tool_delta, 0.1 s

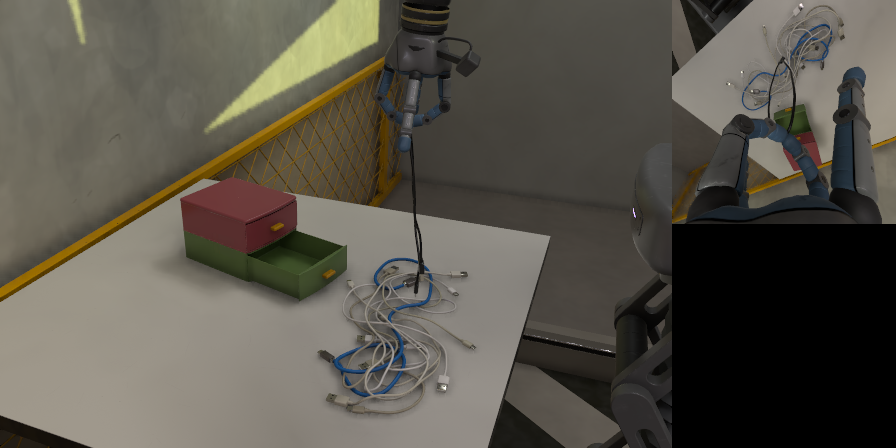R 99 265 881, -8 100 5, -98 -9 17, 0, tips 0 -5 111, 81 0 120, 0 6 111, -76 0 122. Camera 579, 0 42 91, 100 0 0

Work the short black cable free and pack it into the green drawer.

R479529500492497512500t500506495i504500497m500490492r500500500
